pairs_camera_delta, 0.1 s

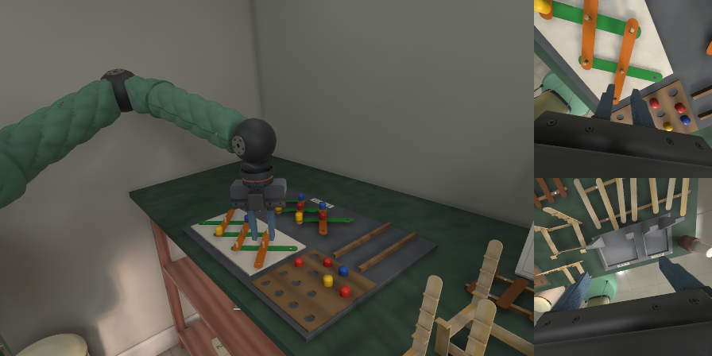R 358 80 186, 8 94 34, 55 24 -80, 110. L -8 122 714, 8 94 34, 99 -3 -17, 26. Base. Camera 422, -9 -94 -34

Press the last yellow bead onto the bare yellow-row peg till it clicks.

R: position x=+0 y=+0 z=+0 | L: position x=+38 y=+9 z=-32 rotation rx=-0.2 ry=+0.1 rz=-0.3 | base forward=+0 left=+0 turn_left=+0.0
